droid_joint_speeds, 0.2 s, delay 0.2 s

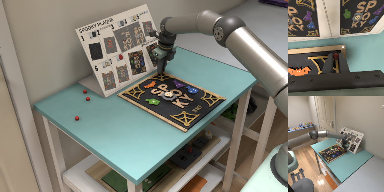R joints 23 68 5 45 -2 58 -19, 747 -254 832, 18 -1 -98, -2 -100 0, 15. Torso joints 491. Base. Camera -39 721 1537, 56 -61 -56, -74 -67 -1

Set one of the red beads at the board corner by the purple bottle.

[0.00, 0.00, 0.00, 0.00, 0.00, 0.00, 0.00, 0.77, 0.000, 0.000, 0.000, 0.00]
